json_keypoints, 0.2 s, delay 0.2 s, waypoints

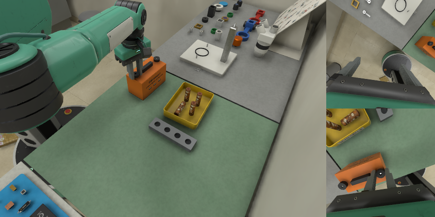R 499 18 110, -1 0 -100, -60 -80 0, 24. L 479 403 304, 0 0 -100, 0 -100 0, 110. Camera 686 -494 582, -10 62 -78, 98 19 3
{"right": {"points": [499.3, 17.7, 229.7, 512.0, 35.3, 109.6, 485.3, -0.2, 109.8]}, "left": {"points": [479.1, 403.8, 424.4, 478.9, 338.5, 304.6, 478.9, 468.5, 304.2]}}

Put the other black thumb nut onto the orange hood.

{"right": {"points": [500.2, 17.0, 229.2, 522.6, 26.9, 109.0, 476.2, 7.2, 109.3]}, "left": {"points": [478.9, 403.9, 424.3, 478.9, 339.0, 304.3, 478.8, 469.0, 304.3]}}
